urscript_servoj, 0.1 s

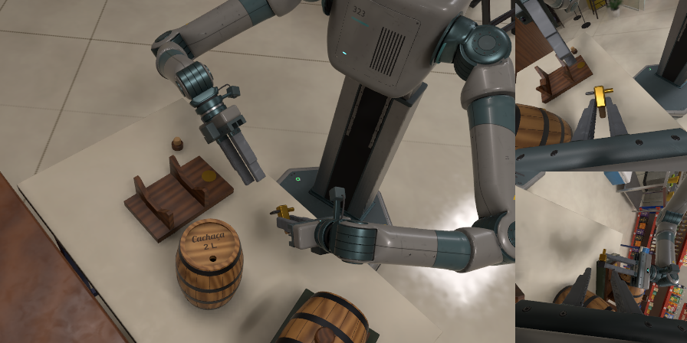R joints 45 39 -41 119 -95 67 -112, 557 -41 192, 14 81 -57, 7 57 82, 44. L joints 61 37 -61 95 -72 79 -77, 570 74 130, -26 -66 -70, -83 52 -19, 21. Torso joints 752. Base. Camera 1167 328 1101, -54 -32 -78, -59 80 8
servoj([0.7935, 0.6776, -0.7114, 2.0725, -1.6593, 1.1700, -1.9545]) # right
rq_move(167) # right
servoj([1.0704, 0.6525, -1.0640, 1.6523, -1.2651, 1.3815, -1.3463]) # left
rq_move(213) # left
set_torso([0.752])
set_base([0.000, 0.000, 0.0000])

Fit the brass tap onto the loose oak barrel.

servoj([0.7954, 0.6545, -0.7272, 2.0732, -1.6914, 1.1650, -1.9339]) # right
servoj([1.0213, 0.6319, -1.0162, 1.6594, -1.2148, 1.2647, -1.2296]) # left
rq_move(255) # left
